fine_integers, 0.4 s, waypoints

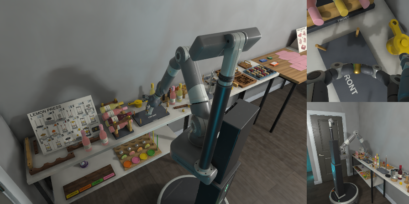R 621 -96 858, 38 29 -88, 71 -70 8, 15, tips 0 -22 157, 30 108 169, 0 16 160, -30 111 168. Base. Camera -285 716 1906, 56 -55 -62, -71 -70 -1
62051,-9632,85792,-26952,-11693,-7307,1457,0,-2155,15741,3034,10826,16941,0,1633,16037,-3034,11100,16784,0,0,0

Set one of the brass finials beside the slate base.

61168,-10171,86673,-29540,-8267,-6354,0,0,-1654,15550,3034,10035,17391,0,786,15618,-3034,10175,17378,2,0,-1
